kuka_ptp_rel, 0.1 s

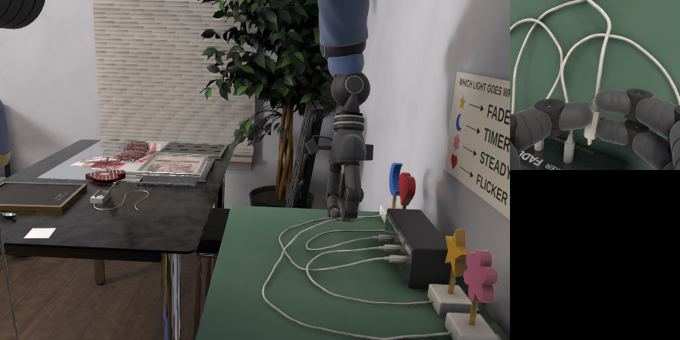R joints -2 115 -37 111 -65 12 87, 317 -797 61, -32 -5 -94, 91 27 -33, 2, tips 0 -14 158, 15 9 159, -15 12 160. Torso joints 720. Camera -593 -825 402, 94 22 -26, 24 -97 3

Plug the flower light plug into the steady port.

PTP_REL {A1 -2.02, A2 -1.41, A3 2.39, A4 -2.19, A5 -1.61, A6 -0.31, A7 -1.15}
GRIP(0.0)
SET_torso({t1 1.4})
